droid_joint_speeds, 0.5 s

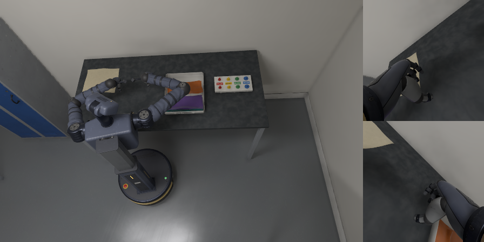R joints 89 62 -96 119 52 -68 69, 533 -248 102, 1 0 -100, 100 -5 1, 42, tips 15 7 124, 15 86 125, 7 43 74, -10 40 66, -22 39 60. L joints 71 17 -75 103 38 -93 73, 544 -15 100, 1 0 -100, -100 5 -1, 42, tips 15 -8 125, 15 -86 125, 7 -43 74, -10 -40 66, -21 -39 60. Torso joints 679. Base. Camera -742 -450 1734, 47 0 -88, -18 -98 -9

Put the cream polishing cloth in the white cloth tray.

[-0.02, -0.51, 0.00, -0.26, -0.09, -0.17, 0.31, 0.56, 0.000, 0.000, 0.000, 0.000, 0.000, 0.000, 0.000, 0.000, 0.000, 0.000, 0.000, 0.000, 0.000, 0.000, 0.000, -0.01, 0.35, 0.07, -0.07, 0.10, 0.33, -0.35, 0.56, 0.000, 0.000, 0.000, 0.000, 0.000, 0.000, 0.000, 0.000, 0.000, 0.000, 0.000, 0.000, 0.000, 0.000, 0.000, -0.002, 0.000, 0.000, 0.000]
